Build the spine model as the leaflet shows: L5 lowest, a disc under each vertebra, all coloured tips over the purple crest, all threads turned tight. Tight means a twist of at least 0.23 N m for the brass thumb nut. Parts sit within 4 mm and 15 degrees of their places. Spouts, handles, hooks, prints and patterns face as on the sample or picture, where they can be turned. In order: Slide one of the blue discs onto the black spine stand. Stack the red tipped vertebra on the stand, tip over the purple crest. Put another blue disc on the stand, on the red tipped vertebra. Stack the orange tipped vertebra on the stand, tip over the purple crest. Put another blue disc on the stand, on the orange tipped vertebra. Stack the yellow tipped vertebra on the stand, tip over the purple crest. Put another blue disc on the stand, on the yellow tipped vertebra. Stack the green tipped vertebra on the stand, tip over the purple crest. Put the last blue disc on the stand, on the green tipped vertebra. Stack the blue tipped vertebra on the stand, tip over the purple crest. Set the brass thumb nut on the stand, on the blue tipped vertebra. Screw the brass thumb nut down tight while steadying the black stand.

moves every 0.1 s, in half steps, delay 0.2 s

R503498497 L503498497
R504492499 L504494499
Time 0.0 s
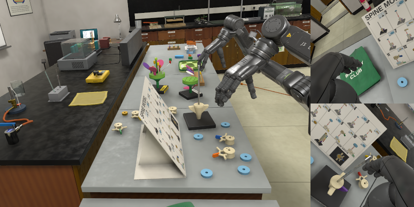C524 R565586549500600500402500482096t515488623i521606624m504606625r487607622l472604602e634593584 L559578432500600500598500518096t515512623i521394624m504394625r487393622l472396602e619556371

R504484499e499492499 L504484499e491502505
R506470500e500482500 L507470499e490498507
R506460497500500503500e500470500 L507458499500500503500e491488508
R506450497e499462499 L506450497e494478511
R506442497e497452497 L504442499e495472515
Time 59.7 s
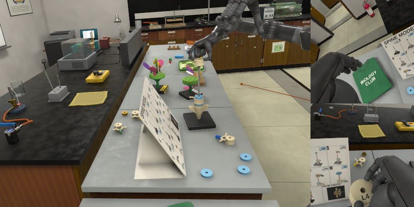C524 R547577542476587457413500549025t517519607i516574608m507545563r490542557l478541551e648552588 L559527433500600500598500518096t515512623i521394624m504394625r487393622l472396602e615525380

R503516500
R504512499
R504508499
R503504497
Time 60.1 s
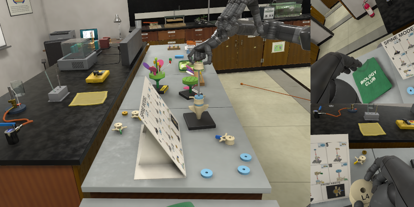C524 R546582542476587457413500549025t517519607i516574608m507545563r490542557l478541551e649552588 L559527433500600500598500518096t515512623i521394624m504394625r487393622l472396602e615525380

hold
hold
hold
R501512499
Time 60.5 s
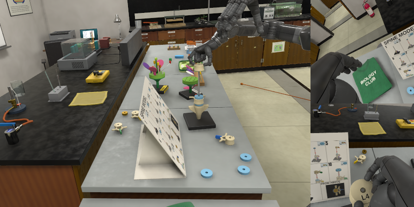C524 R547583542476587457413500549025t517519607i516574608m507545563r490542557l478541551e649552588 L559527433500600500598500518096t515512623i521394624m504394625r487393622l472396602e615525380

R501532499
R503558497
R503574497
R503582497
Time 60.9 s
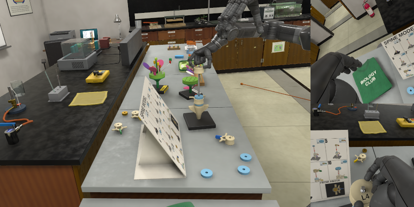C524 R546591542476587457413500549025t517519607i516574608m507545563r490542557l478541551e650553588 L559527433500600500598500518096t515512623i521394624m504394625r487393622l472396602e615525380

R503584497
R503584497
R503578497
R501558499
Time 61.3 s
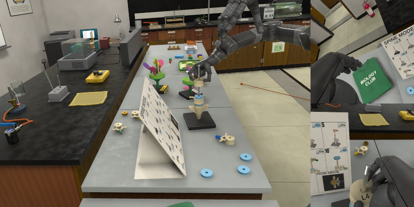C524 R546607542476587457413500549025t516519607i516574608m507545563r490542557l478541551e649554588 L559527433500600500598500518096t515512623i521394624m504394625r487393622l472396602e615525380

R503538500
R503516497
R503504497500502500500
hold
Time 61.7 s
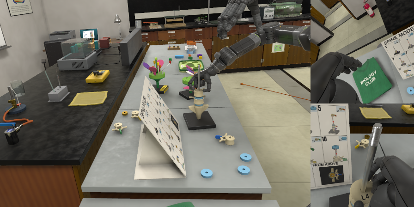C524 R546616542475587457413500549025t516519607i516574608m507545563r490542557l478541551e647556587 L559527433500600500598500518096t515512623i521394624m504394625r487393622l472396602e615525380

hold
Rt500507498i501494498r500501499
R503496500t500502499i500498499
R503494500t500499500i500501500r500499500
R503490500i500501500r500499500
R506482503t499498501i500501500
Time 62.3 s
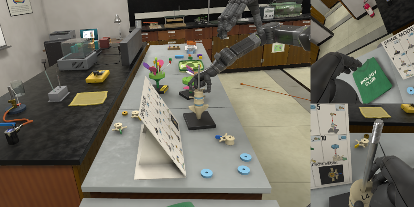C524 R546616542475587457413500550026t517519607i516575607m507545563r490542556l478541551e647556587 L559527433500600500598500518096t515512623i521394624m504394625r487393622l472396602e615525380

R512472510t499497501i500502500
R527464529t499495504i499506504m500499503r500499502l500499501
R542460540i499505504m500499507r500499506l500499503
R557474502500498500500m500498507
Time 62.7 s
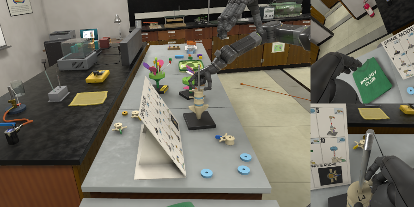C524 R548612545475587457413500550031t516515609i516578609m507544564r490541557l478541551e651553588 L559527433500600500598500518096t515512623i521394624m504394625r487393622l472396602e615525380

R566490447t500499500m500500506l501499506e530486505
R563504409500496500500m500500504r500500502l501499504
R554504400m500501503r500500502l500500503
R553510396500496500500r500500502l500500502
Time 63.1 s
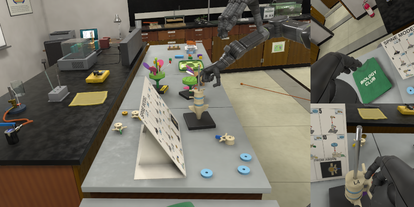C524 R560609539475587457413500549034t515513610i515581611m507543572r490541562l479539557e658549590 L559527433500600500598500518096t515512623i521394624m504394625r487393622l472396602e615525380

R550510398500494500500r500500502
R549510397r500500502
R545512395499494499500
R532516394
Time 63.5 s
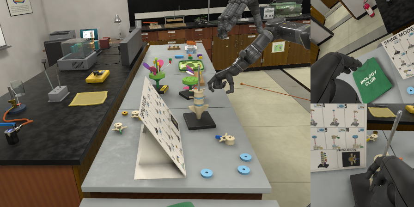C524 R572611516477587456411500546035t515513610i515581611m506544574r490541565l478539559e652553589 L559527433500600500598500518096t515512623i521394624m504394625r487393622l472396602e615525380

R519522392500494500500
R505526391500494500500e400568448
R494530391500494500500e398568434
R478534397500494500500e406566426
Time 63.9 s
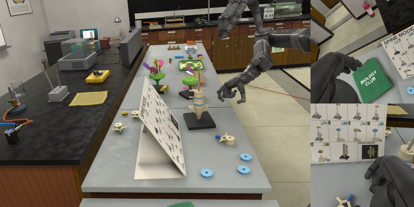C524 R575616497479587455410500543035t515513610i515581611m506544574r490541566l478539559e634566581 L559527433500600500598500518096t515512623i521394624m504394625r487393622l472396602e615525380

R468538401e418562424
R455540408500496500500
R445540415501494501500
R438544419
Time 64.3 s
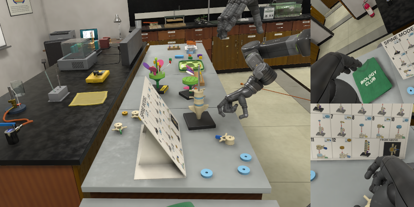C524 R569623476480587454408500540035t515513610i515581611m506544574r490541566l478539559e616578566 L559527432500600500598500518096t515512623i521394624m504394625r487393622l472396602e615524381

R435544424500496500500
R433542425500496500500e457526425
R430542425499496501500e460520422
R430542425499496501500
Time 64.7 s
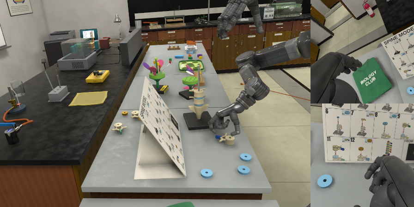C524 R555633460482587454407501537035t515513610i515581611m506544574r490541566l478539559e607586550 L559527432500600500598500518096t515512623i521394624m504394625r487393622l472396602e615525381

R432544427499496501500
R442546431501496501500
R454550439
R472544455
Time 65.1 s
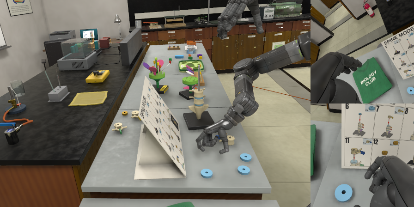C524 R542643445484587453406501534035t515513610i515581611m506544574r490541566l478539559e601591533 L559527432500600500598500518096t515512623i521394624m504394625r487393622l472396602e615524381

R487534471499500501500e497512465
R498516489
R499504499
R501498501
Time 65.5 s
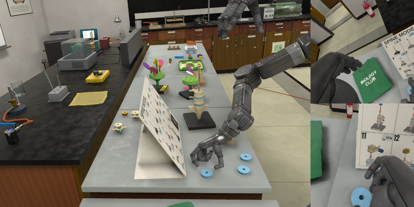C524 R538650438483587453406500533035t515513610i515581611m506544574r490541566l478539559e600594524 L559527432500600500598500518096t515512623i521394624m504394625r487393622l472396602e615525381

hold
hold
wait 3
R501498501
hold
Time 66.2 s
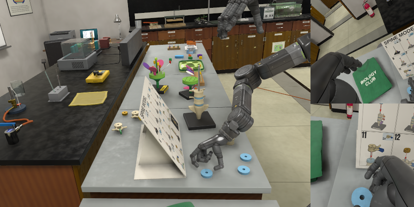C524 R538650438483587453406500533035t515513610i515581611m506544574r490541566l478539559e600594524 L559527432500600500598500518096t515512623i521394624m504394625r487393622l472396602e615525381

hold
hold
R501512499
R504524499
R504532499
